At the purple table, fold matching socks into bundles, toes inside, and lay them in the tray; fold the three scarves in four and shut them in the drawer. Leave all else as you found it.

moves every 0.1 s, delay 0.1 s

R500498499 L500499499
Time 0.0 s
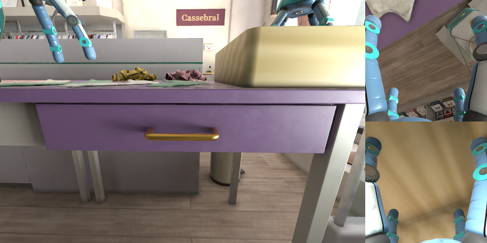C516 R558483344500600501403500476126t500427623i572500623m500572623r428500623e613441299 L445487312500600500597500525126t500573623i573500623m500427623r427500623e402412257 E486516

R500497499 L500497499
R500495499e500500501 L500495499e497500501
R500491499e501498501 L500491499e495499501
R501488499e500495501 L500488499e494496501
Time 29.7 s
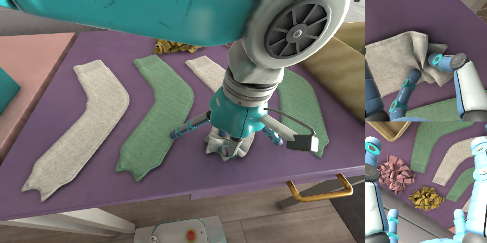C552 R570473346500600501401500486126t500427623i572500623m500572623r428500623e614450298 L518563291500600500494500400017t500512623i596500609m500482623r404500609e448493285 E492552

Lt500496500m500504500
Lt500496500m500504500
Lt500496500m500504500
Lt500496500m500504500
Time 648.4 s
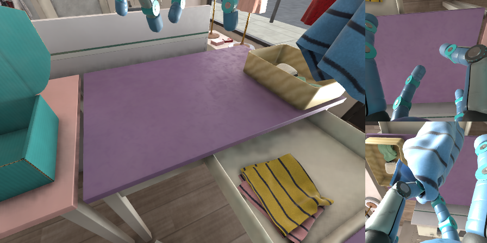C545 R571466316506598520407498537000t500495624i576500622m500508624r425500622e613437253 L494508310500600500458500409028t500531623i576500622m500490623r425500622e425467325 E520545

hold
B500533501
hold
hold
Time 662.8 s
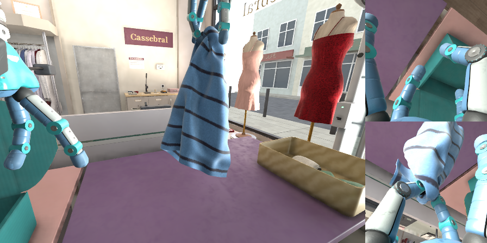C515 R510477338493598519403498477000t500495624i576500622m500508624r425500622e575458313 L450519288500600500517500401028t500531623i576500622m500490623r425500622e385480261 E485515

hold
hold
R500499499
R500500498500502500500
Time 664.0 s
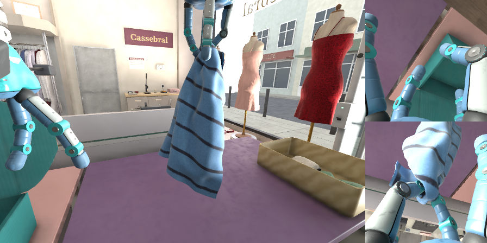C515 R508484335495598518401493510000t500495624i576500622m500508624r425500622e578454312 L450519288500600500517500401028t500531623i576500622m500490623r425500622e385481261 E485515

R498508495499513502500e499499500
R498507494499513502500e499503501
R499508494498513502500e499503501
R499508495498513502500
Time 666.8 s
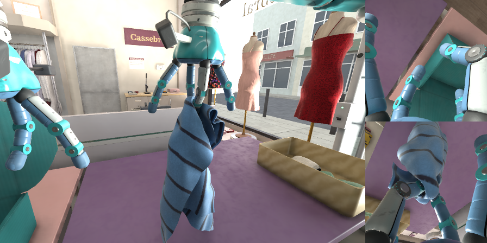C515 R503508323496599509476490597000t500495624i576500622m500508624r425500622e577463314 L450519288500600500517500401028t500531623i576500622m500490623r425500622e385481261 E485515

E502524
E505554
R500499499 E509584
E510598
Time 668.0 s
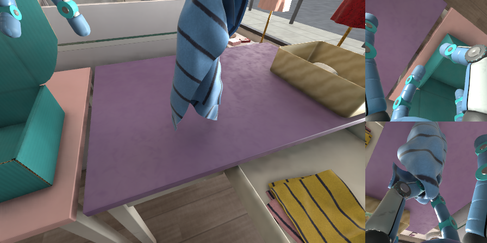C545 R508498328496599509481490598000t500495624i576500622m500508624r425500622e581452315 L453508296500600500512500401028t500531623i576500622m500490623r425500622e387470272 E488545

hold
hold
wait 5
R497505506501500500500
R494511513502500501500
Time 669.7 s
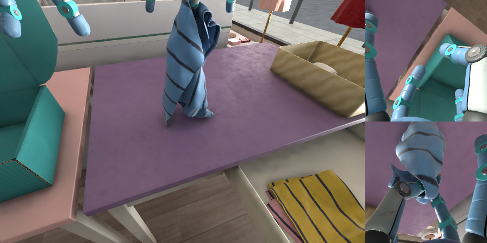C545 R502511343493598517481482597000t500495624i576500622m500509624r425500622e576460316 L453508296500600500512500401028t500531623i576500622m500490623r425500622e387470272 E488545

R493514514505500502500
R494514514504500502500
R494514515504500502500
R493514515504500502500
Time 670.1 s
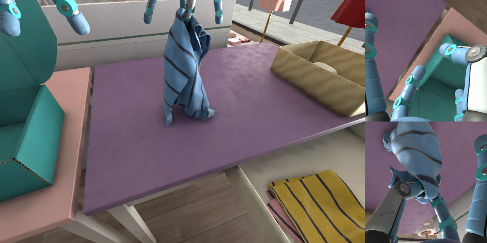C545 R499518350490597524482475595000t500495624i576500622m500509624r425500622e573463316 L453508296500600500512500401028t500531623i576500622m500490623r425500622e387469272 E488545

R493514515505500502500
R493514515505500502500
R494514514504501502500
R494514514504501502500
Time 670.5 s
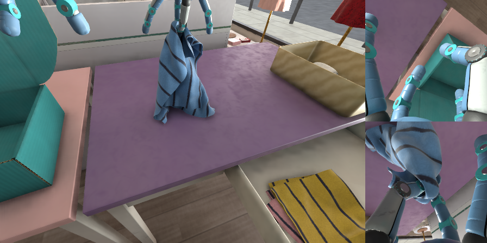C545 R495525358488595530483468593000t500495624i576500622m500509624r425500622e570467316 L453508296500600500512500401028t500531623i576500622m500490623r425500622e387469272 E488545

R494515514505500502500
R494515514505500502500
R494516513504500502500
R494516513504500502500
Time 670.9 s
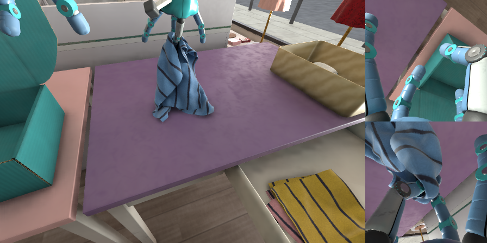C545 R493532364485592536484462591000t500495624i576500622m500509624r425500622e566472316 L453508296500600500512500401028t500531623i576500622m500490623r425500622e387469272 E488545

R494516512504500502500
R495517512504500502500
R495516513504500502500
R494516513504500501500
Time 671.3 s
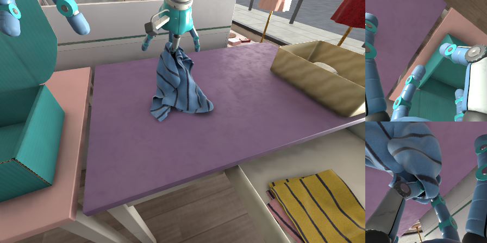C545 R490540370483590541485457589000t500495624i576500622m500509624r425500622e562477315 L453508296500600500512500401028t500531623i576500622m500490623r425500622e387469272 E488545

R495516513504500501500
R495517512504500502500
R494517512504500502500e484509495
R494516513504500502500
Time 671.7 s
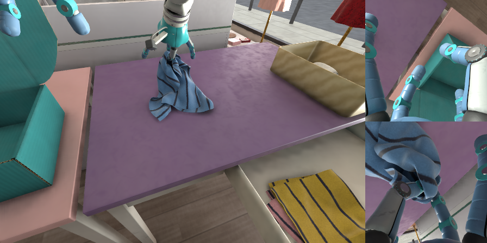C545 R488549376481587545486452586000t500495624i576500622m500509624r425500622e557483313 L453508296500600500512500401028t500531623i576500622m500490623r425500622e387470272 E488545

R494515513504500502500
R495516512503500502500
R497508507502500501500
hold
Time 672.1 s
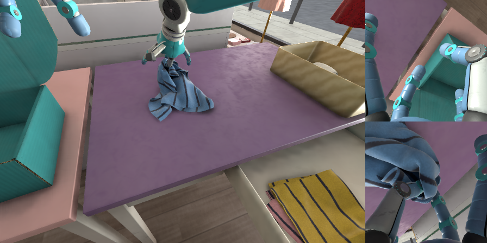C545 R485556382479584549487448584000t500496624i576500622m500509624r425500622e548487309 L453508296500600500512500401028t500531623i576500622m500490623r425500622e387470272 E488545

R501498499501500500500
hold
hold
hold
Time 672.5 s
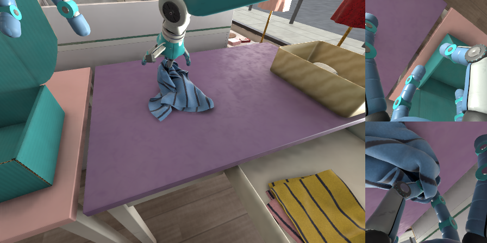C545 R485556382479584550487447584000t500496624i576500622m500509624r425500622e547488309 L453508296500600500512500401028t500531623i576500622m500490623r425500622e387470272 E488545

L500500499
Re501501502 L500503499e500505500
R500497499e504503503 L500508499e500510500
Re506506505 L500511499e500514500
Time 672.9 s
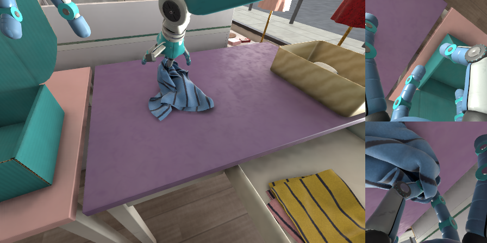C545 R485555382479584550487447584000t500496624i576500622m500509624r425500622e547487309 L453509296500600500512500401028t500531623i576500622m500490623r425500622e387469272 E488545

Re507507505 L500513499e500517501
Re507508506 L500515499e500519501
Re507508506 L501517499e500519501
Re506509505 L501517499e500519501
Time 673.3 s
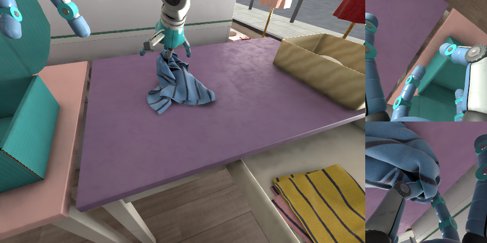C545 R485548382479584550487447584000t500496624i576500622m500509624r425500622e551483312 L453509296500600500512500401028t500531623i576500622m500490623r425500622e387469272 E488545

R500498499e505508504 L500516499e500519501
Re504508504 L500514499e500517501
R501499499e503506503 L500511499e500513501
R500499499e502505502 L500507499e500509501
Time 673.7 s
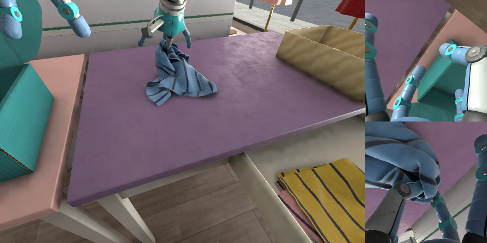C545 R485540382479584550487447584000t500496624i576500622m500509624r425500622e553479313 L453509296500600500512500401028t500531623i576500622m500490623r425500622e387470272 E488545

hold
hold
hold
hold
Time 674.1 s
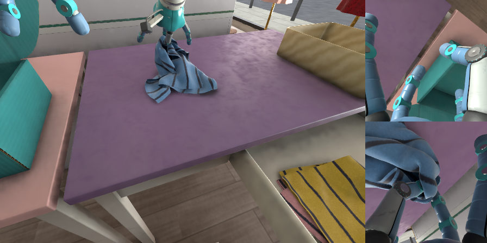C545 R485538382479584550487447584000t500496624i576500622m500509624r425500622e554478314 L453508296500600500512500401028t500531623i576500622m500490623r425500622e387471272 E488545

hold
R499507503502500501500
R498514507504500501500
R497517508505500502500
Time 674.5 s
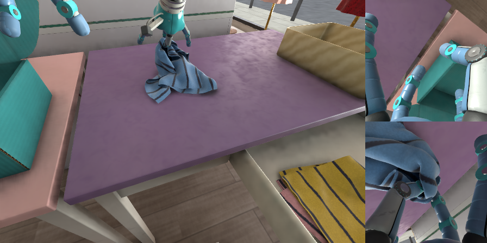C545 R485541383478583552488445583000t500496624i576500622m500509624r425500622e553479314 L453508296500600500512500401028t500531623i576500622m500490623r425500622e387471272 E488545

R496517509506500502500
R497518509505500502500
R497515508505500502500
R498508504
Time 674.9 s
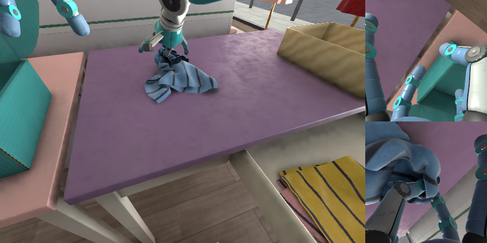C545 R483549388476578558489439578000t500496624i576500622m500509624r425500622e548485311 L453508296500600500512500401028t500531623i576500622m500490623r425500622e387471272 E488545

hold
hold
hold
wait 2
Rt500522483i501500500m500467472r499500499
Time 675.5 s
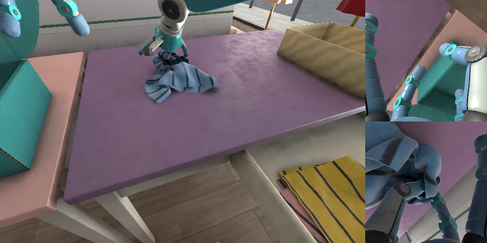C545 R483551388475577559489437577000t500496624i576500622m500509624r425500622e546487310 L453508296500600500512500401028t500531623i576500622m500490623r425500622e387471272 E488545

Rt500504494i509500496m500486488r491500495
Rt500483500i512500493m500513498r486500492
Rt500474501i512500492m500526499r484500491
Rt500474501i509500494m500531501r487500491
Rt500482500i510500492m500520501r491500493
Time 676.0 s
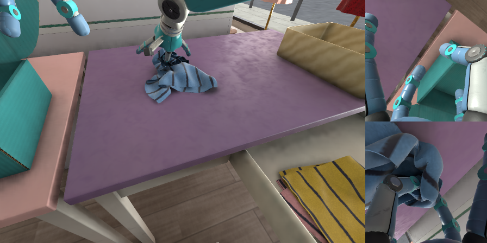C545 R483551388475577559489437577020t500483623i586500616m500516622r412500615e546487310 L453508296500600500512500401028t500531623i576500622m500490623r425500622e387471272 E488545

Rt500492499m500508500r497500497
Rt500497500r497500497
Ri502500498
Ri502500498
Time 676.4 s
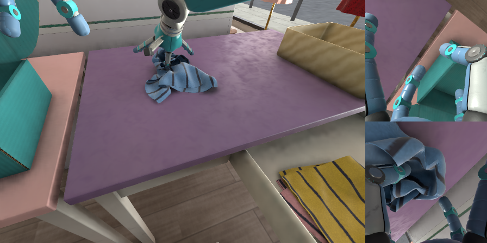C545 R483551388475577559489437577056t500466623i593500612m500535623r405500610e546487310 L453508296500600500512500401028t500531623i576500622m500490623r425500622e387471272 E488545

Ri502500498
Ri504500496
hold
hold
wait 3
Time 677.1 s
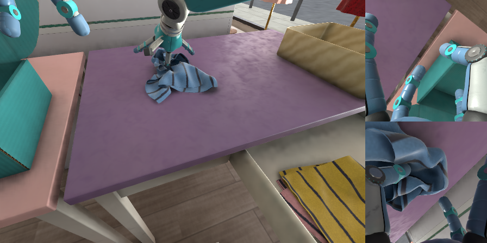C545 R483551388475577559489437577056t500466623i592500612m500535623r404500608e546487310 L453508296500600500512500401028t500531623i576500622m500490623r425500622e387471272 E488545

hold
hold
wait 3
R502488497499500500500
R503478494497500499500
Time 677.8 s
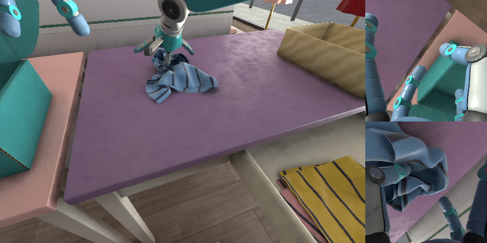C545 R483550388475577559489438577056t500466623i592500612m500535623r404500608e546487310 L453508296500600500512500401028t500531623i576500622m500490623r425500622e387471272 E488545

R503474494496500498500
R503475493496500498500
R505476492496499497500 L500499499
R508478490495497496500e512482507
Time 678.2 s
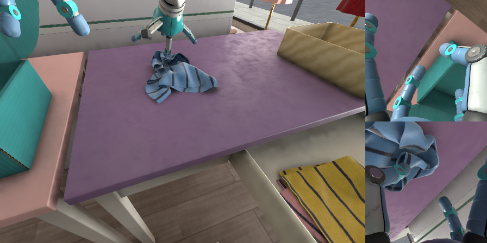C545 R484540386478581555488442581056t500466623i592500612m500535623r404500608e551481313 L453508296500600500512500401028t500531623i576500622m500490623r425500622e387471272 E488545

R510478489495496496500
R511479489495495495500
R511480489495495494500
R511481489495495495500
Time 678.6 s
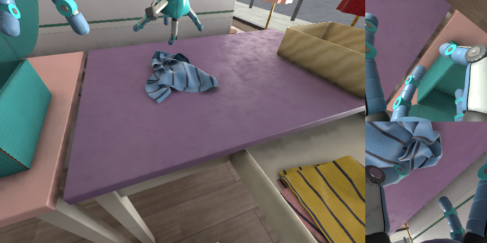C545 R488531381480586547479449584056t500466623i592500612m500535623r404500608e557474315 L453508296500600500512500401028t500531623i576500622m500490623r425500622e387470272 E488545

R506488492497497497500
R503495497
hold
hold
R509500495498494497500t500504500m500496500 L504502503t500497500i521500487m500490500r479500487e502495502
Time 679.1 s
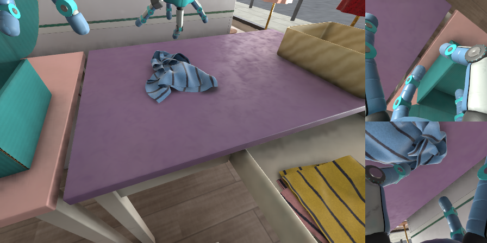C545 R491527379482588543474453585056t500466623i592500612m500535623r404500608e561470316 L453508296500600500512500401028t500531623i576500622m500490623r425500622e387470272 E488545

R517501489496487494500t500512500m500489500 L507506507t500489500e504491504
R521501488495485494500t500512500m500489500 L509507509t500497499i516500489m500496498r484500489e506494505
R520501488495485494500t500502499m500497499 L508507509t500499500i506500495m500495500r494500495e508502505
R519500488495485493500t500510496i502500498m500485495r503500503 L507507509t500497500m500498500
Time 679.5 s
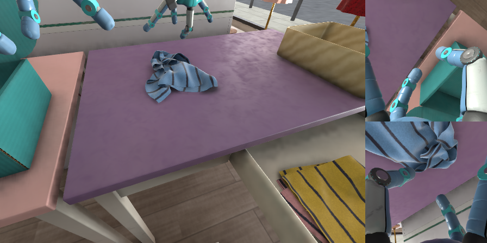C545 R497528375482592536458460581039t500475623i592500612m500527623r404500608e566469317 L456511299500600500512500401029t500525623i594500611m500483622r406500611e388468274 E488545

R520500487495485493500t500501500i504500496m500498500r500500501 L507507509t500494499i501500500m500504499r499500500
R520501487495485494500t500509498i503500498m500489497r502500502 L508507509t500488496i496500503m500515493r504500503
R520501488495485493500t500498502i505500496m500502502r499500499 L508507509t500485492i495500504m500523487r505500504
R520501488495486493500t500503499i503500497m500494498r500500499 L508507509t500501502i501500499m500494503r499500499
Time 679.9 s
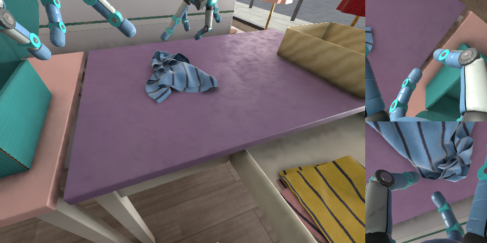C545 R506529370485596525437471572027t500480622i592500612m500520621r405500610e574469317 L459514303500600500512500401020t500520621i595500610m500486621r405500610e392470276 E488545

R519501488495486493500t500509496i499500501m500486494r502500501 L508507509t500506504i503500498
R520501488495485493500t500498501i502500498m500503502r497500498 L508507509m500483508r492500493
R520501488495485493500r497500497 L508506509i503500497r495500495
R519501488495486494500i503500497r494500495 L508507509i503500497r497500497
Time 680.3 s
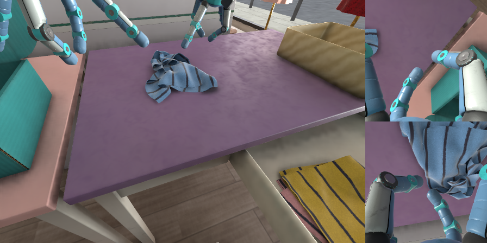C545 R514530365491598515420484557012t500486620i593500611m500511618r408500613e579468316 L462518308500600500512500401023t500520623i593500612m500483623r407500611e396472278 E488545

R517501488496487494500i503500497r497500497 L508508511r497500498
R511505490497491496500r497500497 L511514516500501500500r498500498
R504509492497496498500i502500498r498500498 L513519521
R501511492m500501500r497500497e498503501 L514522524
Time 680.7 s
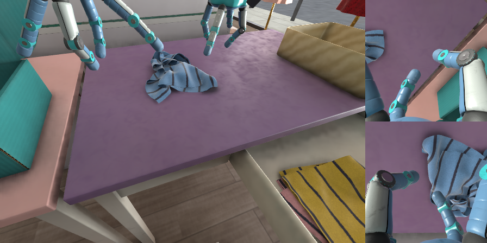C545 R522532360497600508409494542029t500479623i594500611m500521623r406500611e583468316 L466523313500600500512500401027t500521623i596500609m500480623r405500609e402474280 E488545

R500511492498499499500 L513522524
R500510492498499499500 L513521523
R501511492498499499500i502500498 L514521524501501500500
R501511492498499499500 L514522524
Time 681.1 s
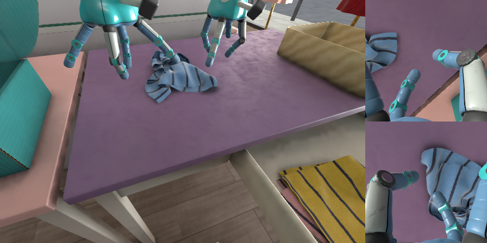C545 R522537357498600504408497540030t500479623i593500611m500522623r406500611e582469315 L472533324500600499512499401028t500521623i596500609m500480623r404500609e413478283 E488545

R500510493498498499500 L514521524
R500510493498498499500i502500498 L514521524
R501510493498499499500 L513520523500501499500
R501506495 L508512513
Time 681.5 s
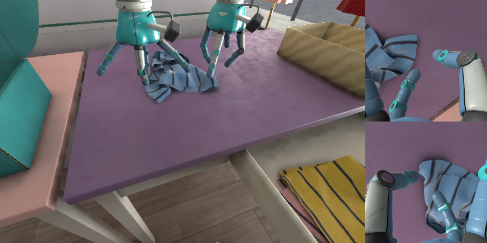C545 R522543354500600501407499538030t500479623i592500612m500522623r406500611e582472315 L478544335500600500511500401028t500521623i596500609m500480623r404500609e428482285 E488545

Ri504500496 L502503503501500500500
hold
hold
R504500502500493500500 L501502501
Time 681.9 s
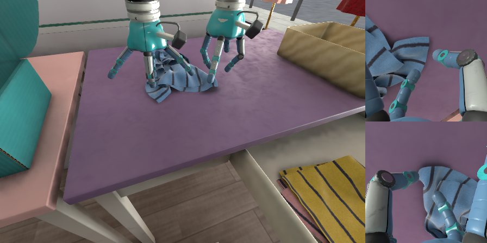C545 R522545353500600500407500538030t500479623i592500612m500522623r406500611e582473315 L480547339500600500510500400028t500521623i596500609m500480623r404500609e433483285 E488545

R508502505500486500500 L502506502
R510503507500484500500 L502508501
R510503507500484501500 L501508501
R509503506500485501500 L501507502500501500500
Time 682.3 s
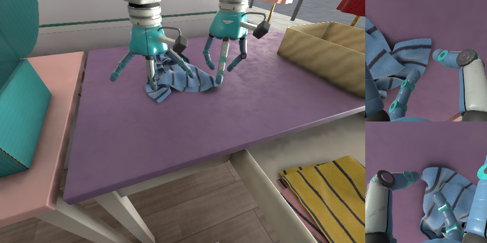C545 R525546355501600500402500522030t500479623i592500612m500522623r406500611e582474315 L481550340500600500510500401028t500521623i596500609m500480623r404500609e436484284 E488545

R509503506501485500500 L501507502
R510503506501484500500 L502507502
R510503506500484500500 L502507502
R509503506500484500500 L501507502
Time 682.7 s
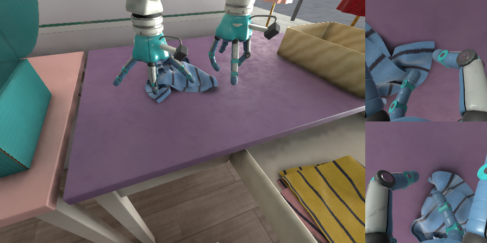C545 R529548358500600500400500498030t500479623i592500612m500522623r406500611e584475314 L481554341500600500509500400028t500521623i596500609m500480623r404500609e440485283 E488545

R508503506500485500500e500499500 L501506501500501500500
R505501503500491500500 L500503501
hold
hold
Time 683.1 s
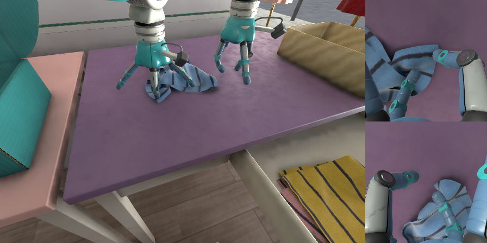C545 R532550360500600500403500478030t500479623i592500612m500522623r406500611e584475314 L481557342500600500508500400028t500521623i596500609m500480623r404500609e443486283 E488545

hold
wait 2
R495501499500493500500t500501500m500499500r498500498
R490504498500486500500t500506497i503500497m500490496r499500499
R488505497501483500500t500503500i504500496m500497500r497500498
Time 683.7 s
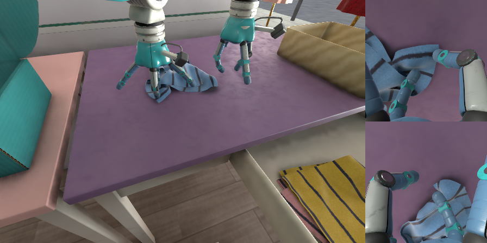C545 R531550360500600500404500473030t500479623i592500612m500522623r406500611e583475314 L481557342500600500508500400028t500521623i596500609m500480623r404500609e443486283 E488545

R488504497501483500500t500505498i504500497m500493497
R489504497500483500500t500510495i501500499m500485492r500500499
R489504497500483500500t500501500i504500497m500499500r499500499
R488505497500483500500t500504499i501500499m500493498r502500502
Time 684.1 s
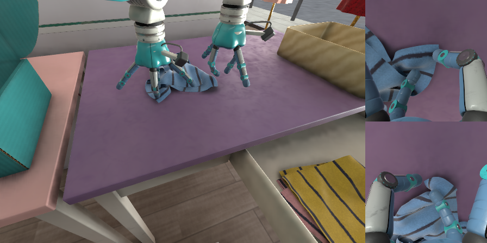C545 R526553360500600500414500449013t500486620i594500611m500512620r405500610e579477315 L481557342500600500508500400028t500521623i596500609m500480623r404500609e443486283 E488545

R489504497500485500500t500494503i502500498m500507504r498500498
R494502498500491500500t500502499i498500501m500496499r502500502
Rt500496503i502500499m500508504r499500499
Rt500497502r497500497
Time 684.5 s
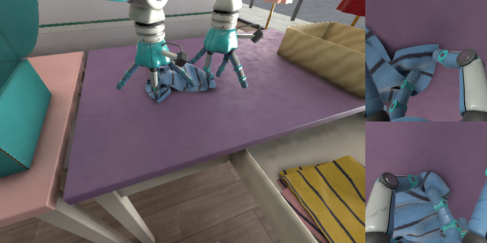C545 R522555359500600500426500432012t500486621i594500610m500511620r406500611e575479315 L482557342500600500508500400028t500521623i596500609m500480623r404500609e443486283 E488545

R500498499r497500497
Rr497500497
Rr498500498
R500500499 L501500499
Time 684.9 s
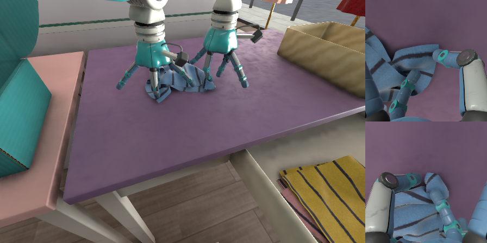C545 R522555359500600500427500432021t500483623i596500608m500517623r406500611e575479315 L481557342500600500508500400028t500521623i596500609m500480623r404500609e443486283 E488545

R500505499 L501502499
R500509499 L500503499
R500508499r498500498 L500503500
R500506499 L500503500
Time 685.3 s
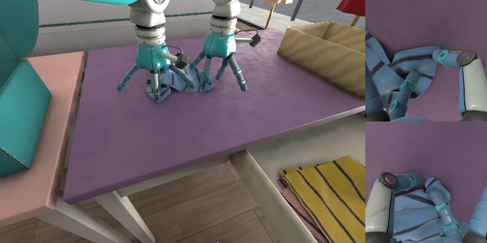C545 R522558359500600500427500432021t500483623i596500608m500517623r406500611e574480315 L482558342500600500508500400028t500521623i596500609m500480623r404500609e444486282 E488545

R500504499 L501503499
R500503499r498500498 L500503499
R500503499 L500503499
R500502499 L500502499
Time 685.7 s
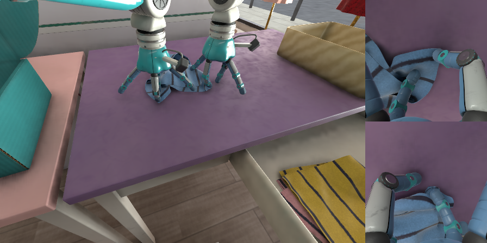C545 R522560359500600500427500432021t500483623i596500608m500517623r407500612e574482314 L482560342500600500508500400028t500521623i596500609m500480623r404500609e446487282 E488545

R501502500r498500498
hold
R501501500500500500500r496500496
hold
Rm500503502 L500501499
R501502499 L500502499
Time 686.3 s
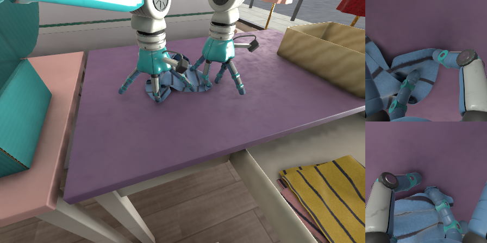C545 R522560359500600500427500432020t500483623i596500608m500516622r408500612e573482314 L482561342500600500508500400027t500520623i596500609m500480623r404500609e447487282 E488545

R501503499 Lt500500501
Rm500504502
Rm500505503
R502503500 Lt500500501
hold
Rt500504500m500499502 Lt500495500m500505500
Rm500497501 Lt500495500
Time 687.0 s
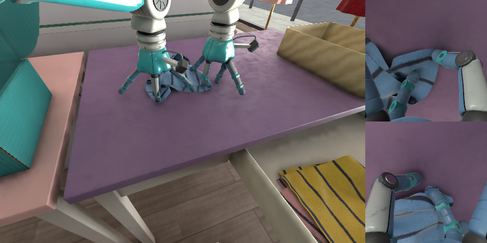C545 R522560359499600500427500432019t500483623i596500608m500515622r408500612e573483314 L482561342500600500508500400026t500519623i596500609m500480623r404500609e447487282 E488545

Rt500505500m500497501 L500503500t500495500m500505500
Rt500505500m500497501 Lt500495500m500505500
Rt500504500m500497501 Lm500504500
Rt500504500m500498501 Lt500496500m500504500
